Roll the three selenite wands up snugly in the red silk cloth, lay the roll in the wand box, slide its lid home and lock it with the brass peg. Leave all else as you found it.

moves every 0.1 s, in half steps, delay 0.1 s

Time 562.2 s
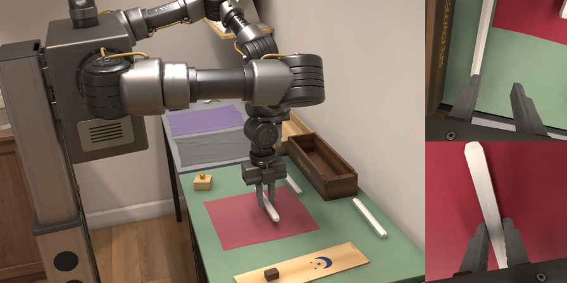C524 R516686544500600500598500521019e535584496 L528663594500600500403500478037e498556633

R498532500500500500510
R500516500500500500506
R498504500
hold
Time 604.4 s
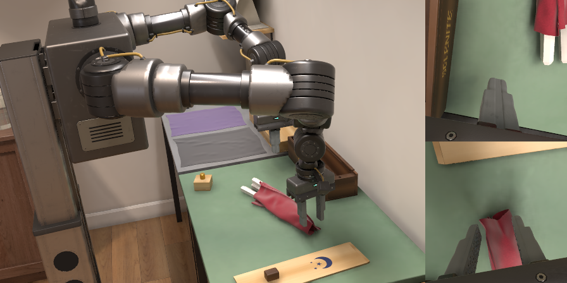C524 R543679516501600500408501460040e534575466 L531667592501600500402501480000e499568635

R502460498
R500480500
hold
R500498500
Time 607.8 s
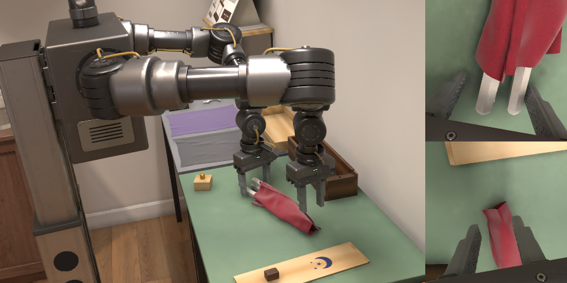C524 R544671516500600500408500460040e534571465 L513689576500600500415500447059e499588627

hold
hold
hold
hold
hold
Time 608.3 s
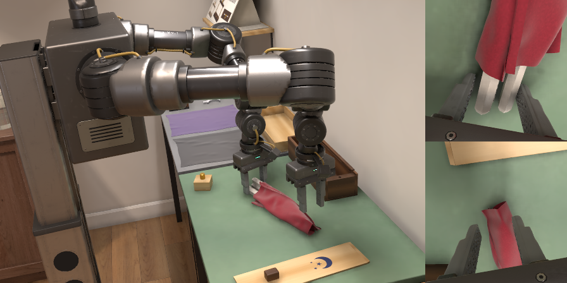C524 R544671516500600500408500460040e534571465 L512690576500600500415500447045e499588627

L500500500500500500507
hold
hold
hold
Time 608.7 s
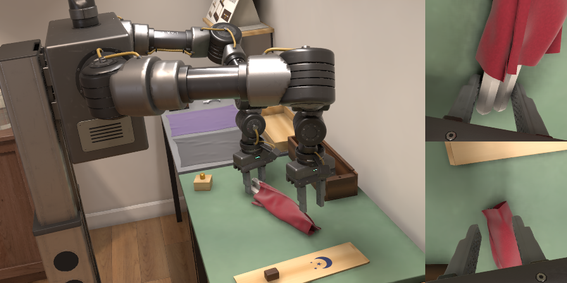C524 R544671516500600500408500460040e534571465 L512690576500600500415500447046e499588627

hold
L495500509
L489500518
L481498532
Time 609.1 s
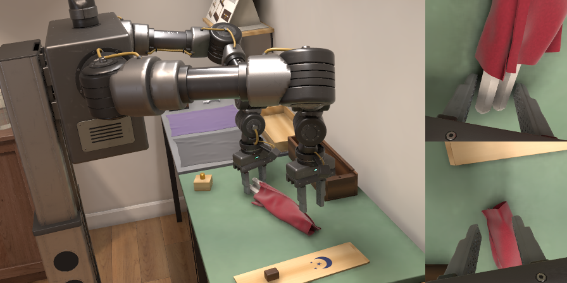C524 R544671516500600500408500460040e534571465 L512690578500600500415500447046e499589628

L478498536
L479500534
L482500527
L489500516
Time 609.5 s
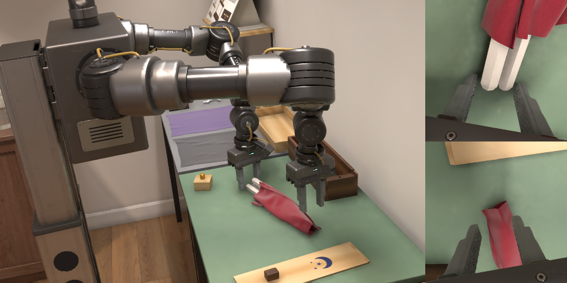C524 R543671516500600500408500460040e534571465 L508689584500600500415500447046e498588635

hold
hold
L500500500500500500463
hold
hold
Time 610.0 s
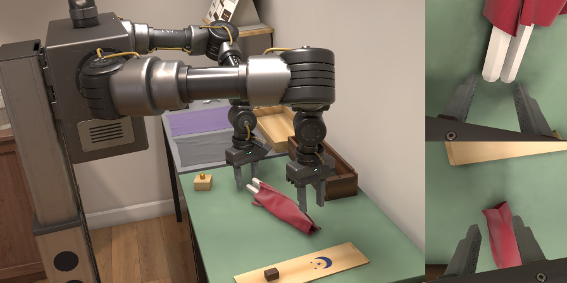C524 R544671516500600500408500460040e534571465 L507689585500600500415500447046e497588636

L500500500
hold
hold
hold
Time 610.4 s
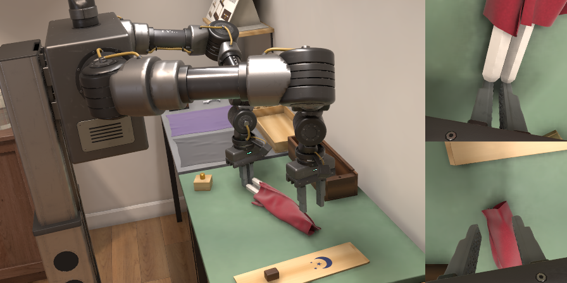C524 R544671516500600500408500460040e534571465 L507689585500600500415500447009e497588636

L503500495
L506500489e505494483
L509500482
L511498480
L513500480
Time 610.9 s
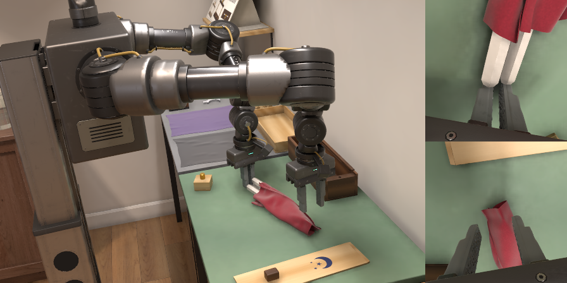C524 R544671516500600500408500460040e534571465 L508690583500600500415500447009e498588633

L513500482
L511500482
L511500482
L511500480
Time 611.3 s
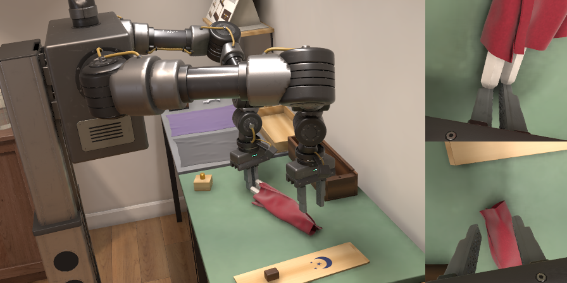C524 R544671516500600500408500460040e534571465 L511690579500600500415500447009e499588629

L513500480
L511500482
L510500486
L505498491
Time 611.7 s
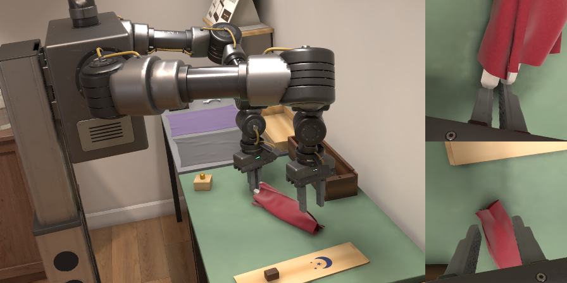C524 R544671516500600500408500460040e534571465 L513690575500600500415500447009e499588625

hold
hold
L500500500
hold
L502500498497500496500
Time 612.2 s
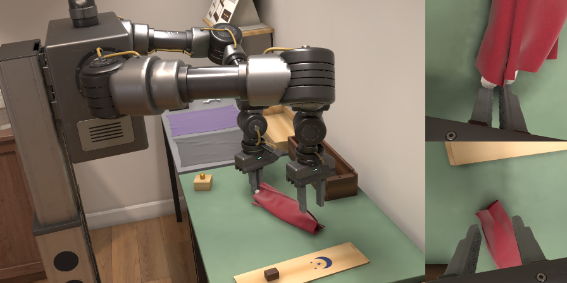C524 R544671516500600500408500460040e534571465 L513689575500600500415500447009e500588625

L503500495491500493500
L503498493482500489500
L505498491473500484500
L507498491468500481500
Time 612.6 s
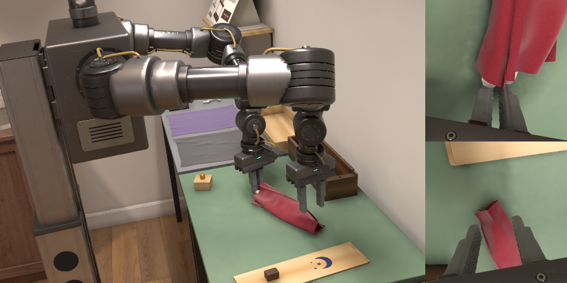C524 R544671516500600500408500460040e534571465 L514689574505600492415500447009e498590632

L506498489468500481500
L506498489468500481500e470524572
L508496486468500481500
L508496486473500482500
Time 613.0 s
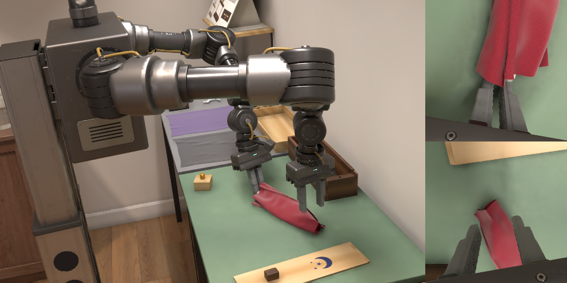C524 R544671516500600500408500460040e534571465 L515689572517594472415500447009e492595646

L508496486480500487500
L507498485486500492500
L511500484
L511500482
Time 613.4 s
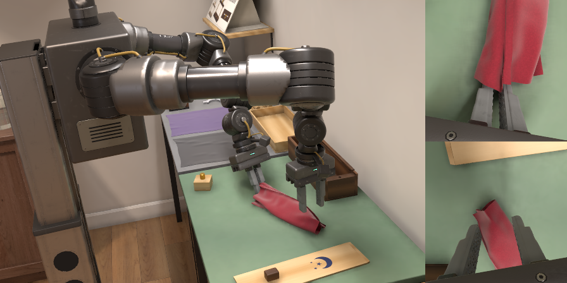C524 R543671516500600500408500460040e534571465 L517688569524588460415500447009e489599651

L509500484
L506500489
hold
L497500505
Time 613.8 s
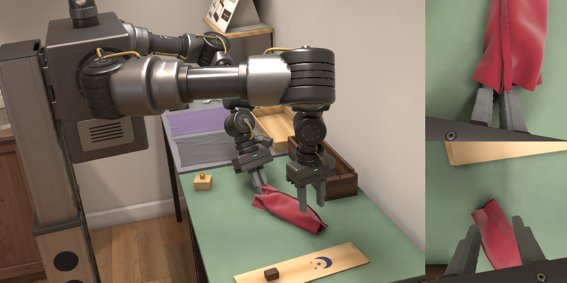C524 R544671516500600500408500460040e534571465 L519688566525588460415500447009e490599649

L491498516
L484492525504500501515
L479484532511500506500
L480472526520500513500
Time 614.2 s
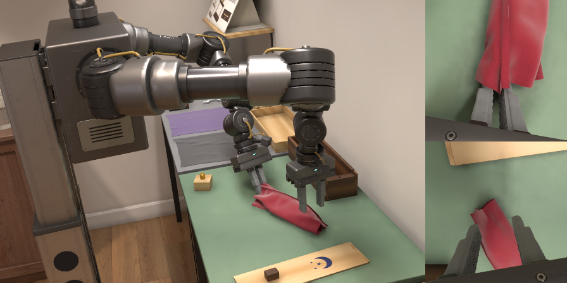C524 R544671516500600500408500460040e534571465 L517688569524589462415500447017e489597652

L488460512532500521500e545426433
L494452501541502525500e556414399
L497448496545500527500e552416377
L496452499541500523500e538432388
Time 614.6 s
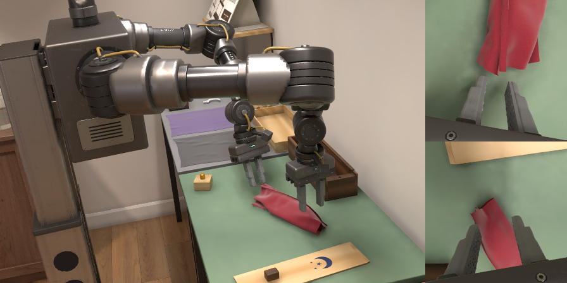C524 R544671516500600500408500460040e534571465 L514680572512597481415500448024e498583636

L498460500532498519500
L496474503520500513500
hold
L500496500505500503500
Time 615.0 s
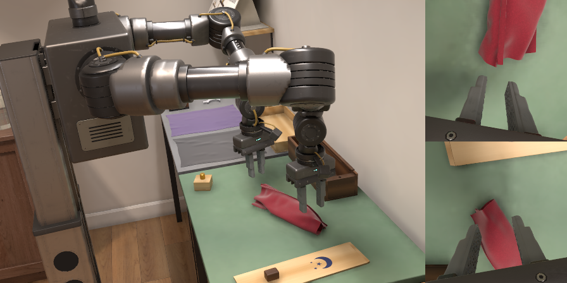C524 R543671516500600500408500460040e534571465 L514673572501600499415500447024e501576624

hold
hold
L506502489505496493494
L517504479508492486500
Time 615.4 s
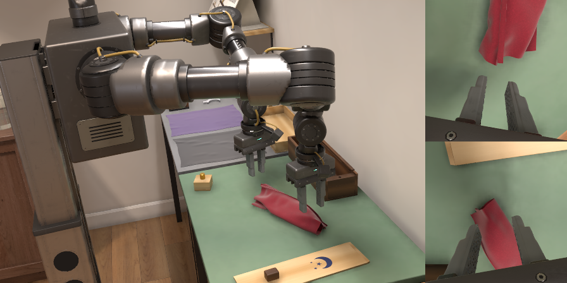C524 R544671516500600500408500460040e534571465 L514673572500600501415500447024e501576623

L528508463515486479500
L535510455520482474500
L536512451522482472500
L533512456520482472500
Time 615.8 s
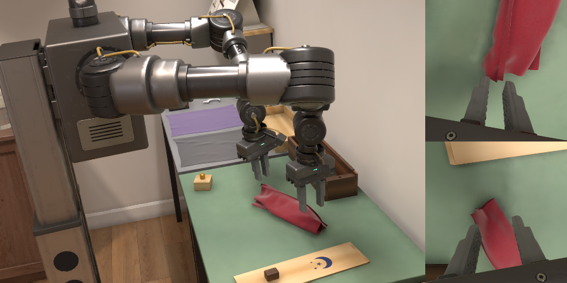C524 R544671516500600500408500460040e534571465 L520675565513598512422517440018e502577606

L523516470513488482500
L511522484506494489500
L506520497503498495500
L500516500
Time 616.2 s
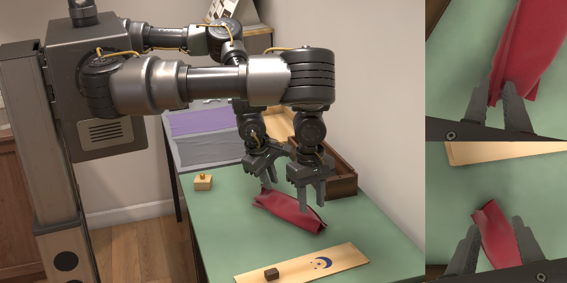C524 R543671516500600500408500460040e534571465 L524678560523595520429531437018e500581595

L500512500
L498510500
hold
hold
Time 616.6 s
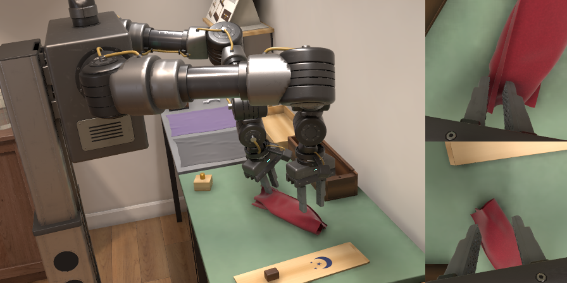C524 R544671516500600500408500460040e534571465 L524681559523595521429531437018e500583595

hold
L502502502500500500493
L502502502498500500489
hold
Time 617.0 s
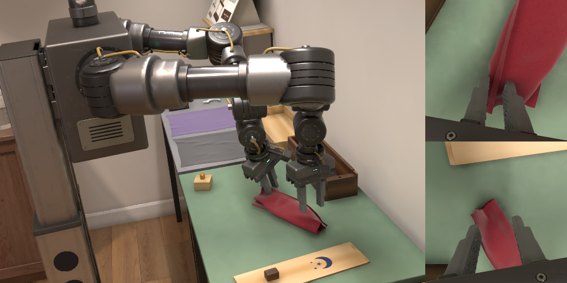C524 R544671516500600500408500460040e534571465 L524681560523595521429531437011e500583595

hold
hold
L500500500500500498495
hold
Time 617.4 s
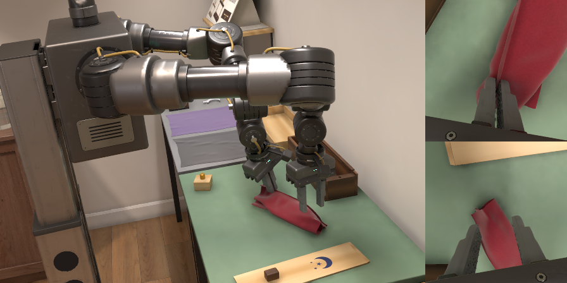C524 R544671516500600500408500460040e534571465 L524681560523595520429530437002e500583596

hold
hold
L500498500
L500490502
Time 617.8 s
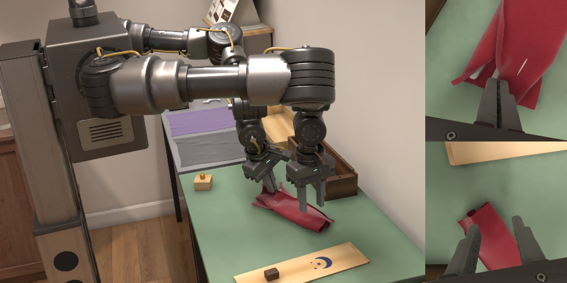C524 R544671516500600500408500460040e534571465 L524681560524595520429531436001e500583596

L503482504e502480502
L505478505
L505480503
L502486502
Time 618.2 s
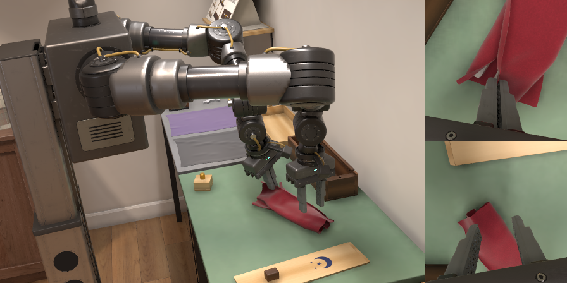C524 R544671516500600500408500460040e534571465 L525678560524595520429531437001e501579597

hold
hold
hold
R507504507500492500478 L498500500
R519512517500482500500
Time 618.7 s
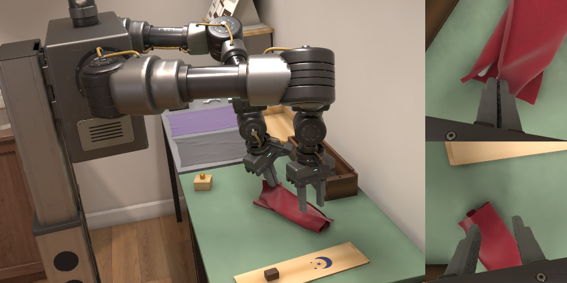C524 R544671516500600500408500460040e534571465 L525677560524595520429531437001e501579597

R538522532500468500500
R554532543500456500500
R561538548500450500500
R556544545500452500500
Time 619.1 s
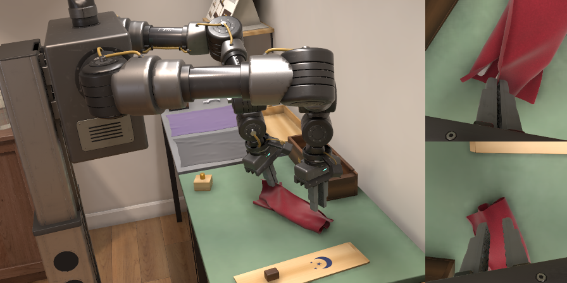C524 R551676522500600500420500440018e536574475 L525677561524595520429531437001e501579597

R540548532500466500500
R523552516500480500500
R507546505
R502536502
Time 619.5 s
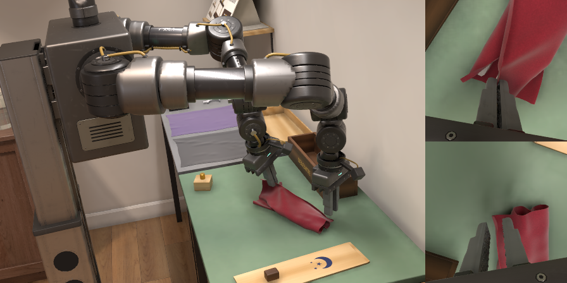C524 R559686528499600500434499425018e536581484 L525677561524595520429531436001e501579597

R500522500
R500516500500500498493
R500508500
hold
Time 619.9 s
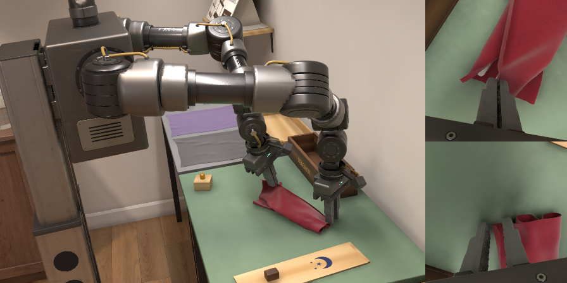C524 R559690528500600500435500424018e536584485 L525677561524595520429531437001e501579597

hold
R500502500500500500497
hold
R500502500500500500497
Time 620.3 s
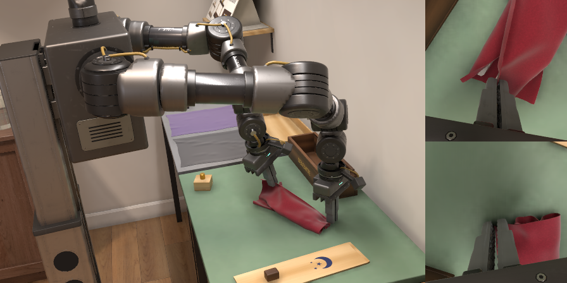C524 R559690528500600500435500424006e536584485 L525677561524595520429531437001e501579597

hold
hold
hold
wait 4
R497490496 L495494495497500505500
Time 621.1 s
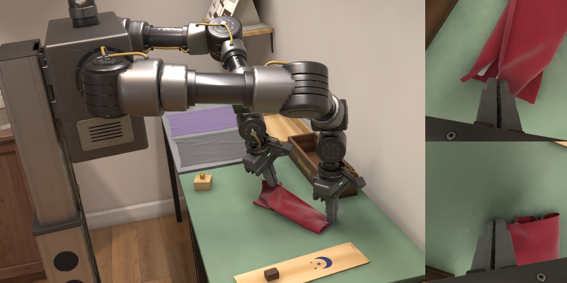C524 R559690528500600500435500424002e536584485 L525677561524595520429531437001e501579597

R493476495 L485490486493500509500
R486458488500502500500e504464479 L471486474488498514500
R477450482500504500500e502458467 L459486464485498517500
R466446469500508500500e500456451 L450492458483498519500
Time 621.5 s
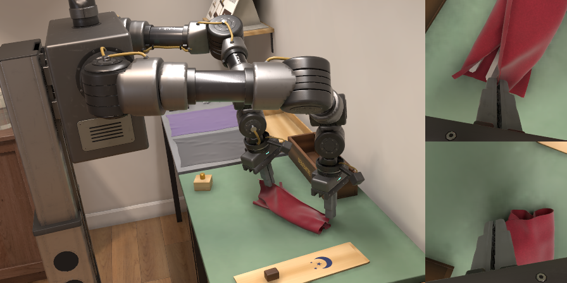C524 R556684526500600500434500425001e536578481 L520675556516598514428521434001e501578599

R455450461500510500500 L447500454483498519500
R447462452500510502500 L446512455485500519500
R442476447500510502500 L448514456486500515500
R440494445 L452520459488500512500
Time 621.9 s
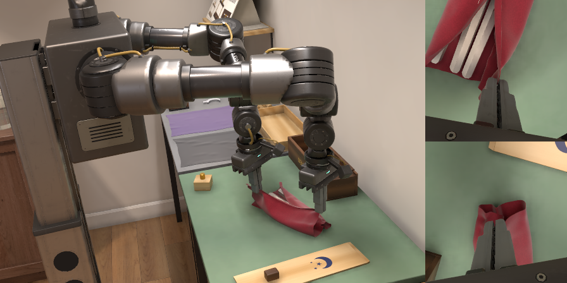C524 R547676517500600500429500430002e535572468 L510676548504600504426506433001e501581599

R440508447 L457524463491498508500
R447522450 L460528466495500505500
R454528457e490514463 L462532468498500502500
R464532466 L467532471
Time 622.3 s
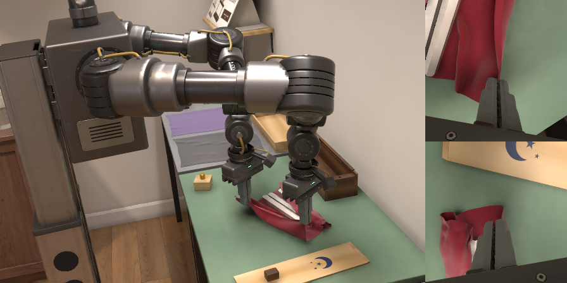C524 R536679508500600500428500430002e532574458 L502681541500600500427500432001e500587596

R472532476 L471530474
R477534482 L477528482
R479534483 L481524485e493516483
R481532485 L486520488e495508483
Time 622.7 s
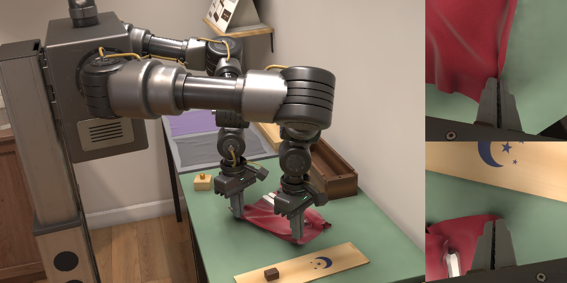C524 R531685504500600500428500430002e531579455 L497687537500600500427500432001e498592591

R486524488 L488516492e496508489
R493514493 L493510495
hold
hold
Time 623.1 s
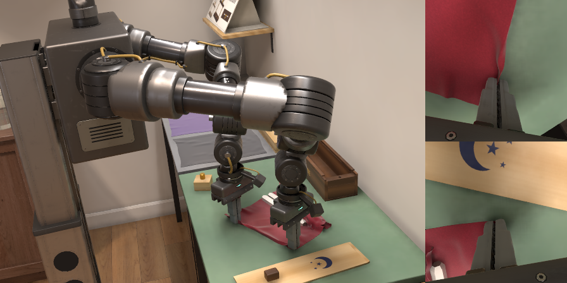C524 R530689502500600500428500430002e530581454 L496689535500600500427500432001e497593590

R498500500
hold
R500500500500500500521 L498500498500500500520
hold
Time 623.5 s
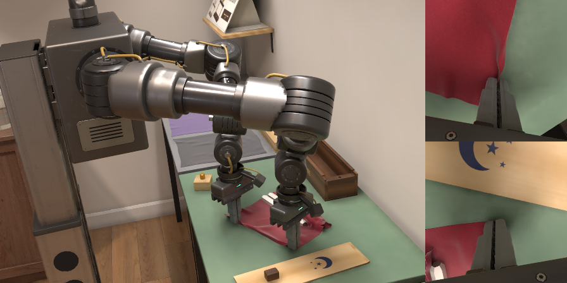C524 R530689502500600500428500430002e530581454 L496689535500600500427500432001e497593590

hold
L500500502
hold
hold
R498494500 L500494500
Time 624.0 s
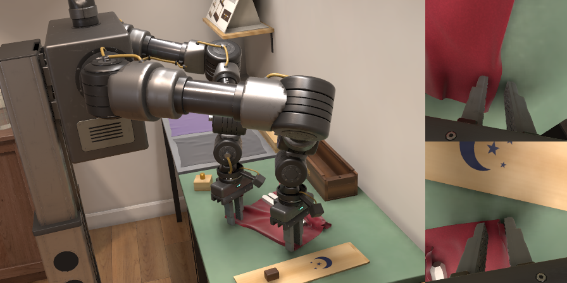C524 R530689502500600500428500430023e530581454 L496689535500600500427500432021e497593590

R498482500 L500484500
R500462502 L500466502
R505440505500502500500 L503444504
R518434519500506500500 L513438518500504500490
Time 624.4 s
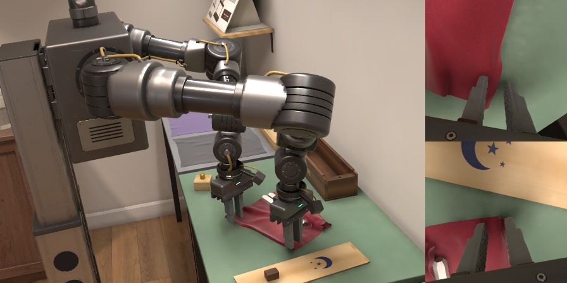C524 R530684502500600500428500430023e530577453 L496685535500600500427500432021e498589591

R536446543500510500500 L528450542500508500500
R553466562500514500500e518472560 L544470566500512500500
R561482571498516500500 L554488580500516500500
R556490564500516500500 L559496583500518502500e508476572
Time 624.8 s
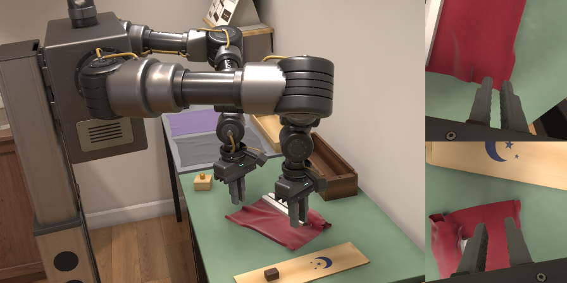C524 R537675510500600500423500436023e533571462 L502676544501600500423500436011e501583602

R538494544500512500500 L557498584500518502500e506478568
R520498523 L554498580500516500500e503480566
R508500509 L549498575500514500500
L541498562500512500500
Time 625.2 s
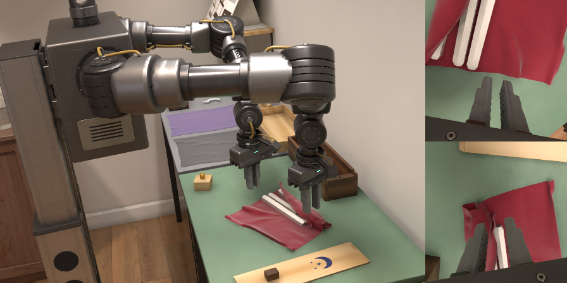C524 R544674518500600500419500441023e535571468 L512676560500600500416500446011e502579615

L532498543500508500500
L517500526
hold
hold
